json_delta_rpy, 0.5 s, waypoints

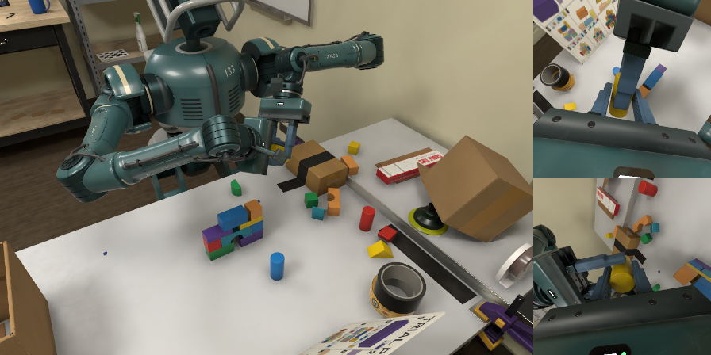R 437 20 273, -26 76 -60, 46 -45 -77, 33. L 435 22 273, 45 -44 -77, -85 -48 -23, 36. Base. Camera 999 -353 744, -67 41 -63, 52 85 0

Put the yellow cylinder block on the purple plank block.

{"right": {"position": {"x": -0.1, "y": -0.2, "z": 0.1}, "rotation": {"roll": 0.0, "pitch": -0.1, "yaw": 0.0}, "grip": 0.00}, "left": {"position": {"x": -8.7, "y": 8.3, "z": 14.1}, "grip": 0.41}, "base": {"forward": -0.1, "left": 0.0, "turn_left": 0.0}}
